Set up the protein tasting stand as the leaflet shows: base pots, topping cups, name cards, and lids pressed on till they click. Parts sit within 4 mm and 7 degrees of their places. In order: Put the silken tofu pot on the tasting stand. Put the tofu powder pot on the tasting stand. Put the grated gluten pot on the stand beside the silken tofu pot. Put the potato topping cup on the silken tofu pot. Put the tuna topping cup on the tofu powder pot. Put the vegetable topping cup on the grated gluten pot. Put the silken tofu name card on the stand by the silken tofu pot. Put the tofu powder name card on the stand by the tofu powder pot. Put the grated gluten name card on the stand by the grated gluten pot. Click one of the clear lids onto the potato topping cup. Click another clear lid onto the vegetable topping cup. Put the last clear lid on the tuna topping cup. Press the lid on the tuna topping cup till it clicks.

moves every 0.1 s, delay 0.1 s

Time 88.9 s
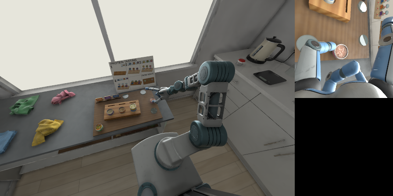C552 R517671378440577524537500593063t500459657i616500644m500541658r523500598e567563325

hold
R496508502499500500500
R493515503
R492520504
R492521503
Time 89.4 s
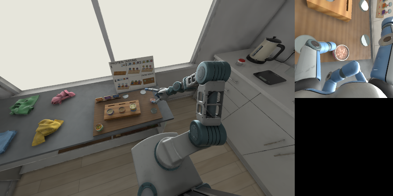C552 R516675379440577523537501593063t500459657i616500644m500541658r523500598e567565328

R493519502
R495515502
R498508501
hold
hold
